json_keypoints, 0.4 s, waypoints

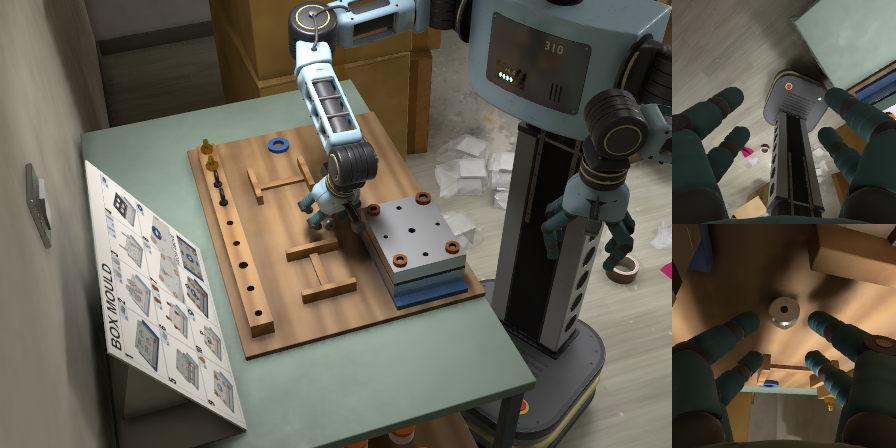R 451 -215 48, -15 -47 -87, 96 -28 -1, 36, tips 19 -26 131, 19 26 131, -19 26 131, -19 -26 131. L 420 279 247, -1 0 -100, 39 -92 0, 61, tips 19 39 131, 19 -39 131, -19 -38 131, -19 38 131. Base. Camera 1219 568 1037, -52 -51 -68, -68 73 -4
{"right": {"points": [468.6, -159.1, 152.6, 424.4, -207.4, 48.2, 477.9, -223.1, 47.8], "thumb": [18.6, -26.0, 130.9], "index": [18.6, 26.0, 131.2], "middle": [-18.6, 26.1, 131.0], "ring": [-18.6, -26.2, 131.0]}, "left": {"points": [421.0, 279.1, 366.7, 435.9, 241.5, 246.7, 404.6, 316.1, 246.7], "thumb": [18.7, 38.5, 131.1], "index": [18.6, -38.5, 130.8], "middle": [-18.6, -37.7, 131.3], "ring": [-18.6, 37.9, 131.3]}, "base": [0.0, 0.0, 0.000]}

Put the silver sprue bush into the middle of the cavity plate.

{"right": {"points": [468.4, -157.4, 143.5, 424.8, -207.1, 39.6, 477.9, -222.7, 39.5], "middle": [-18.6, 26.1, 130.9], "ring": [-18.6, -26.2, 130.9]}, "left": {"points": [421.4, 279.2, 366.5, 436.3, 241.5, 246.5, 404.8, 316.5, 246.5], "ring": [-18.6, 38.0, 131.3]}, "base": [0.1, 0.0, 0.000]}
